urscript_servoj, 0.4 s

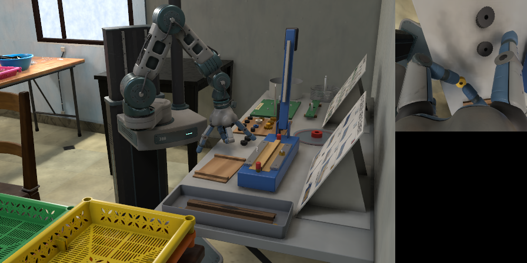R joints 39 -119 20 130 0 24 93, 249 220 11, 3 11 -99, 97 -23 0, 15, tips 0 -17 126, 112 0 148, 0 17 126, -111 0 148. Torso joints 532. Base. Camera 1571 -578 613, -84 43 -33, 46 89 -2
servoj([0.6811, -2.0780, 0.3409, 2.2610, 0.0084, 0.4251, 1.6242])
rq_move(231)
set_thumb([0.000, -0.017, 0.126])
set_index([0.112, 0.000, 0.148])
set_middle([0.000, 0.017, 0.126])
set_ring([-0.111, 0.000, 0.148])
set_torso([0.532])
set_base([0.000, 0.000, 0.0000])

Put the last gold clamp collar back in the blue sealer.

servoj([0.7018, -2.0113, 0.2021, 2.2450, -0.0027, 0.5805, 1.5424])
rq_move(255)
set_thumb([0.000, -0.016, 0.125])
set_middle([0.000, 0.014, 0.124])
set_ring([-0.110, 0.000, 0.148])
set_base([0.000, 0.000, 0.0003])
